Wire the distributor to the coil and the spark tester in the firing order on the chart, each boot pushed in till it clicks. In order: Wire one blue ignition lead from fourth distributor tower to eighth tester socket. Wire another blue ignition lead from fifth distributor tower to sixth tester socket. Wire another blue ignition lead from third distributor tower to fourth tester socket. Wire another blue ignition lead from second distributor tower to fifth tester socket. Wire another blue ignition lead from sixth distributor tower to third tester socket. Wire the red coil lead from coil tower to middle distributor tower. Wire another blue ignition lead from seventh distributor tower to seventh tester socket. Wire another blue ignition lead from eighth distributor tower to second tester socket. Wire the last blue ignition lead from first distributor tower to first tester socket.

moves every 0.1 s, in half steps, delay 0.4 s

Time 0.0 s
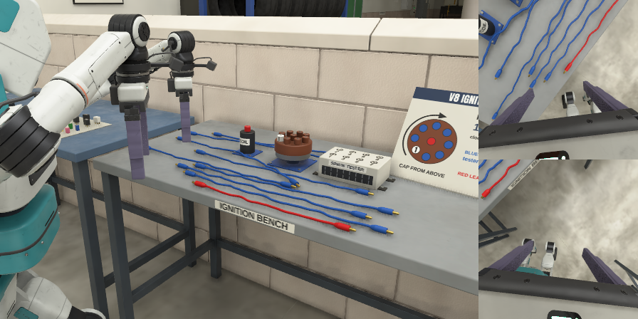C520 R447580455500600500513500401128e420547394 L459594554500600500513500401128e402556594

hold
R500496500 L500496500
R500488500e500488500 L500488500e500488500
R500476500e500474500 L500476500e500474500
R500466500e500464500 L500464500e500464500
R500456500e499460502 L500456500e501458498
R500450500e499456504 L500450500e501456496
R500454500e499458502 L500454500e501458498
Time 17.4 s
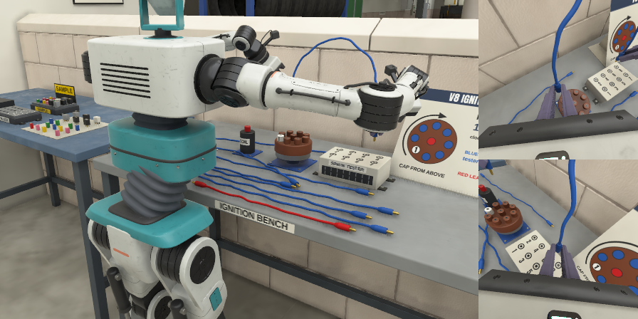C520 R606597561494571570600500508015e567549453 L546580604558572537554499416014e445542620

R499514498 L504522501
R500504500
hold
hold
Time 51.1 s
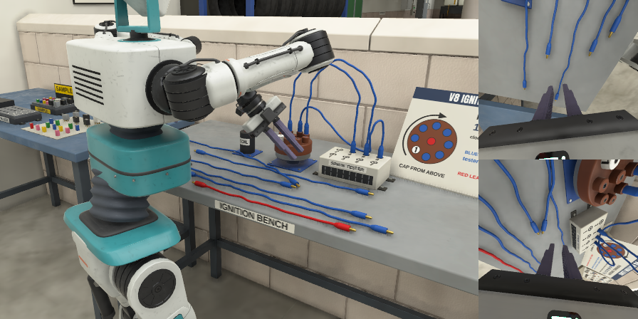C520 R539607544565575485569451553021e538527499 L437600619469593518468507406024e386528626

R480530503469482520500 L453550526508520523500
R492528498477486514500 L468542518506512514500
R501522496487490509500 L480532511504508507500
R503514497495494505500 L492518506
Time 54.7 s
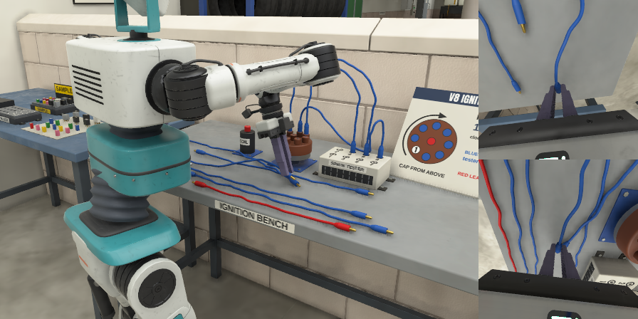C520 R536621545517598488563499578015e547534482 L428614630475595515444499417014e372535624

R520472518530526542500 L596460471486468475500
R522472517528530541500 L594462471489466474500
R526472518524532538500 L592466470493464475500
R530472517521534537500 L592468470495460476500
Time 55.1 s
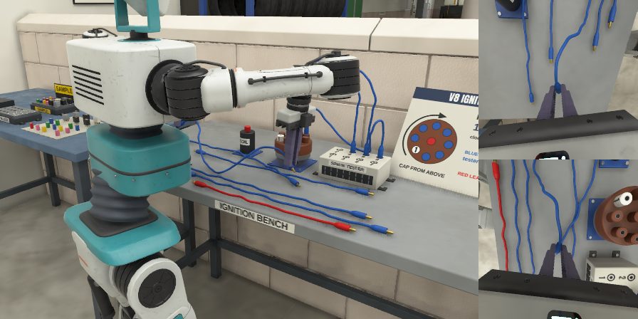C520 R538615550485598512572502569015e551539465 L449603625493600500460497408014e380531625

R535472514517538536500 L592470470495460476500
R543472510512542531500 L590472468495460476500e529482500
R550472506505544524500 L588476467497460474500
R562474501497544512500 L588478467499460475500
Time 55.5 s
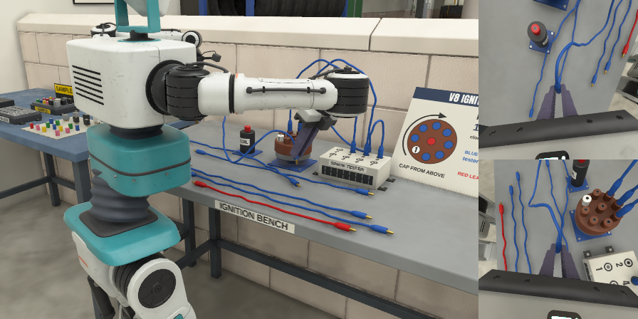C520 R545608554461583539585516550015e552546455 L472595617515599494489495401014e387528626

R574478496488544497500e500470485 L589480465500460477500
R580482490487542488500e500460485 L589484465504462478500
R582486484488542484500 L592486464510462478500
R583490480493540479500 L590492463513464477500
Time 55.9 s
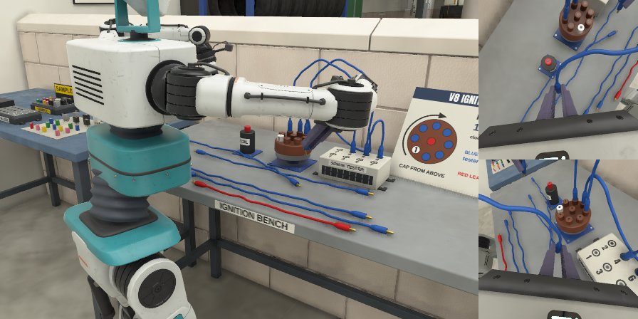C520 R554602555461574555592530525015e551548449 L490590611532595498515493401014e396524626

R585494479501538475500 L590500463513466475500e596476469
R580502481510530474500 L590512470516472473500
R572510487518522474500 L588518475520480474500
R552516500523512477500 L572524487521490477500
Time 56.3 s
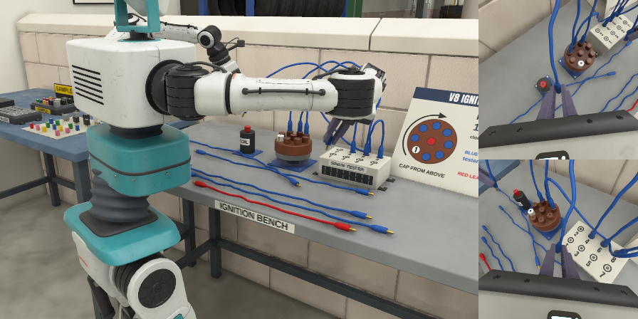C520 R571598553486581557597522492015e551540445 L510586603545588514542493409014e413519623

R532516511524504482500 L554526501523496479500
R516512515519500485500 L535522510521500483500
R509508513513500489500 L521516512516500488500
R502506509508500494500 L510506507508500494500
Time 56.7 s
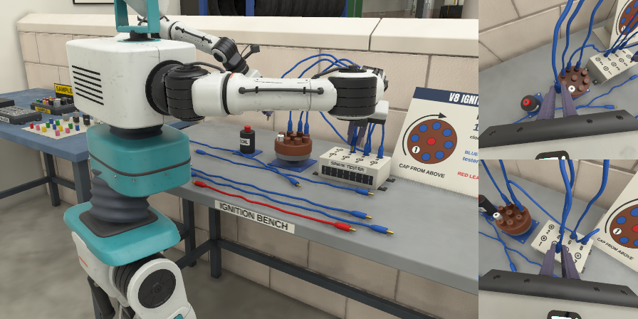C520 R588600550513575564596506473015e549542437 L529589597556576533556495417014e433519616

hold
R500500500
hold
hold
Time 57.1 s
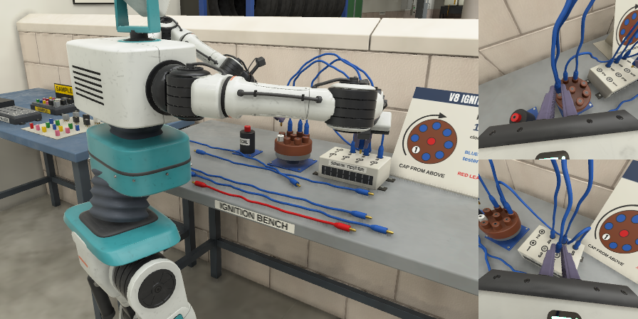C520 R592602553520565573596500473015e549546435 L536593598563565543556500417014e439523614

hold
hold
hold
R500512500502500501500 L500516500501500498500
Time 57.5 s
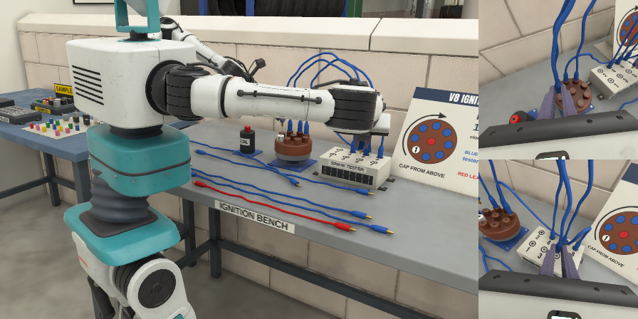C520 R592602553521564574596500473015e549546435 L536593598563564543556500417014e439523614

R501524498504500501500 L500530500e509514498
R501528498 L500534500
R501524498 L501526498
R500528500e501504504 L501528498
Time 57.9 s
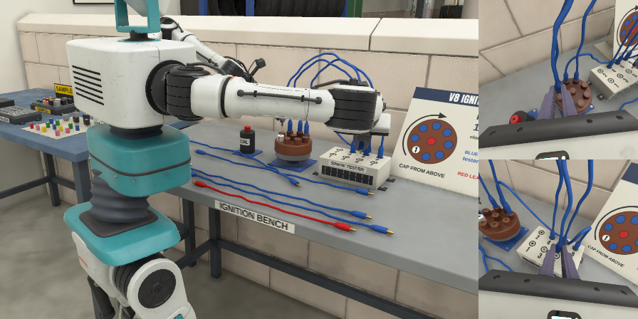C520 R592602553521564574596500473015e549546435 L536593598563564543556500417014e439524614

R500534500 L498534499
R500542500 L500540500
R500544500 L500544500
R500546500 L500544500
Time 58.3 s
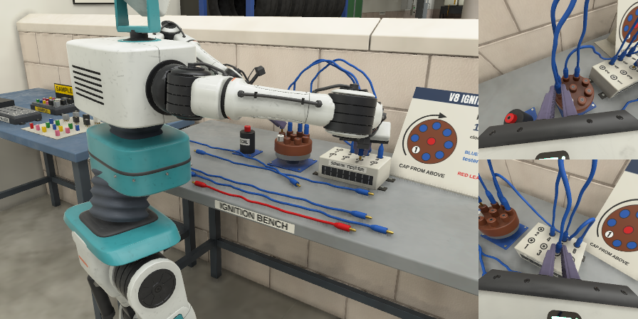C520 R592608553520563575596501473015e548548435 L536600598564563543556500417014e441527614

R501540498
hold
hold
hold
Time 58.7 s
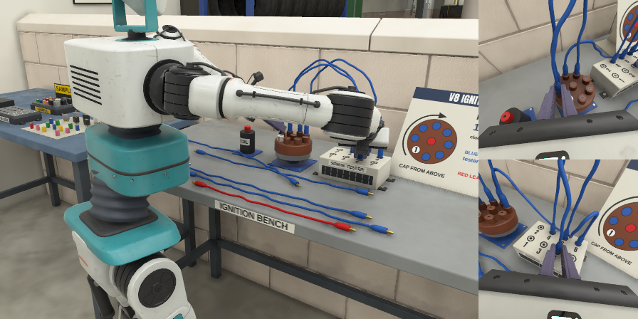C520 R592611553522561577596500473015e548550436 L536603598566561545557500418015e442530614

hold
hold
R500520500495500503500 L498520499496500505500e503496497
R500504500500500500515 L498504499499500502514
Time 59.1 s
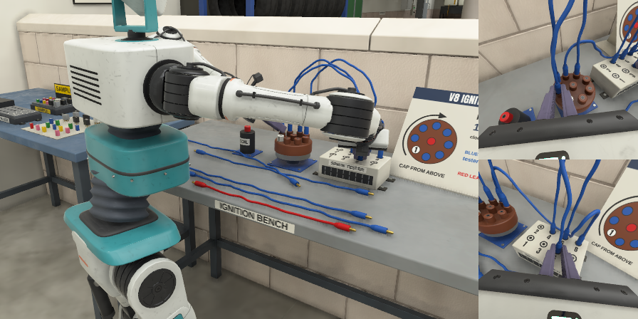C520 R592611553522560577596500473015e548550436 L536603598566560545557500418014e442531614

R500500500500500500506 L500500500500500500506
hold
L500498500
hold
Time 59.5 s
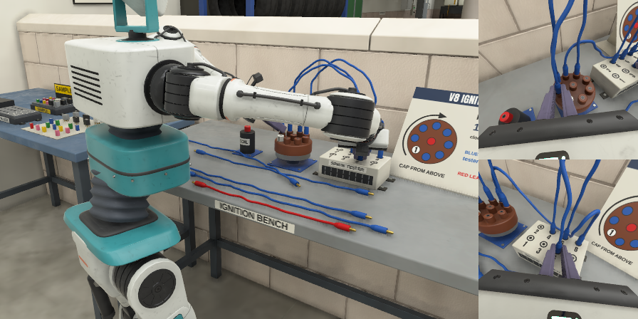C520 R592611553522560577596500473015e548550435 L536603598566560545557500418014e442530614

hold
R498498499 L498498499
R496494491 L493492496
R495486480 L484486489
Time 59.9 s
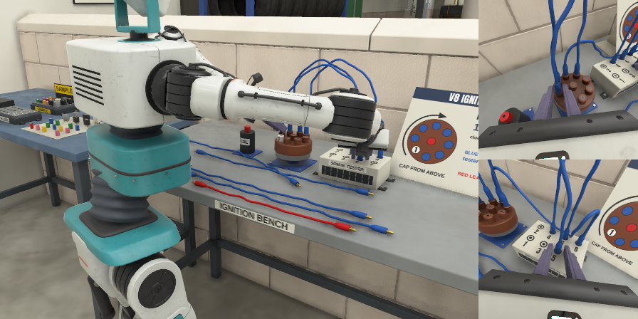C520 R592611553522560577596500473021e548550435 L536603598566560545557500418020e442530614

R492474469 L472476482
R488468461500500500504 L463470475499500502504
R486468461 L460468474498500506500e488466499
R483468464500498500500 L459470478496498513500
